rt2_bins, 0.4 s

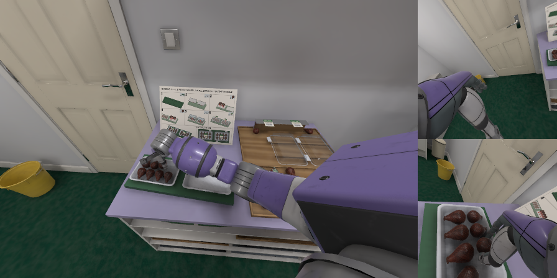R 592 -104 833, -6 -2 -100, 100 4 -6, 18, tips 15 24 124, 16 70 125, 6 45 63, -10 42 57. L 349 471 1180, 0 0 -100, -100 0 0, 96, tips 15 12 123, 21 -106 124, 4 -106 125, -13 -107 122. Base. Head -34 42. Camera 139 -47 1359, 61 -42 -68, -56 -83 0

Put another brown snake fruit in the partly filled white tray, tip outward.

0 128 128 119 128 128 128 246 128 128 128 128 128 128 128 128 128 128 128 128 128 128 128 128 128 128 0 128 128 128 128 128 128 128 128 128 128 128 128 128 128 128 128 128
